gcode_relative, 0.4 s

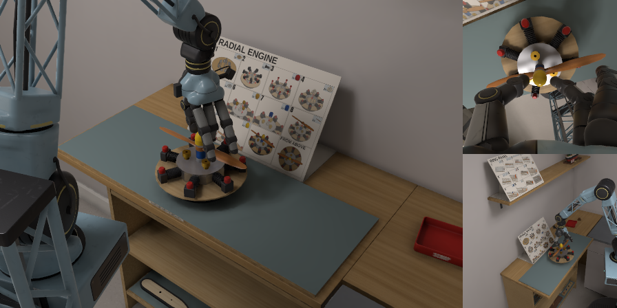R 553 -133 1075, 0 0 -100, -64 -76 0, 39, tips 0 -32 176, 30 108 170, 0 30 178, -30 106 171. Base. Camera -526 -553 1844, 77 24 -59, 31 -95 1

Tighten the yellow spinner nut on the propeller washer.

G91 G1 X-35.7 Y0.3 Z74.5 A0.4 B0.4 C13.3 S41.2
M100 (thumb) 0.0 1.0 0.1
M100 (index) 0.0 6.9 -6.1
M100 (middle) 0.0 -1.2 0.0
M100 (ring) 0.0 10.6 -8.8
